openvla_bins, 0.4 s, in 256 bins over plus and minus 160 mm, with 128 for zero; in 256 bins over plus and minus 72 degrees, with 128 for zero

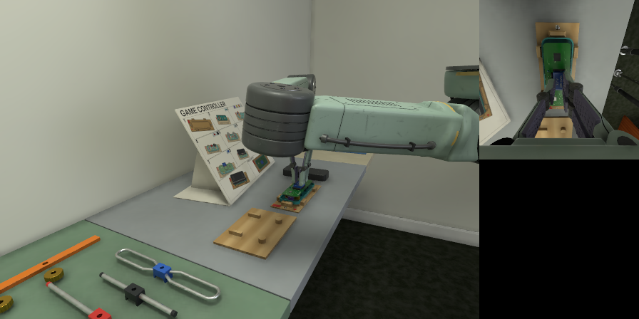R 169 50 797, 4 96 29, 85 11 -51, 12. Base. Camera 342, -4 -96 -28

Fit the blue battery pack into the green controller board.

129 133 132 128 128 128 26 128 128 128
